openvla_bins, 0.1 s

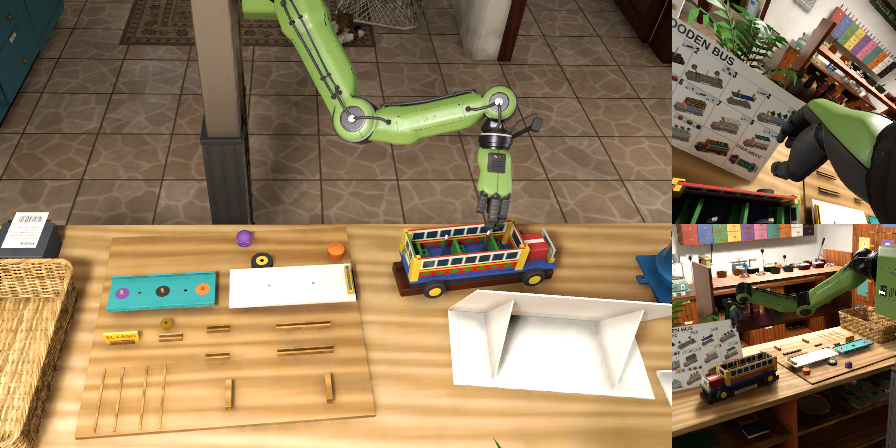R 316 -17 1284, -3 75 67, -11 66 -74, 30, tips 15 24 124, 24 69 125, 7 69 125, -10 40 66. Base. Camera 1172, 4 -70 -72

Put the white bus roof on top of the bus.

130 132 130 125 120 121 79 128 128 128 128 128 128 128 128 128 128 128 128 128 128 128
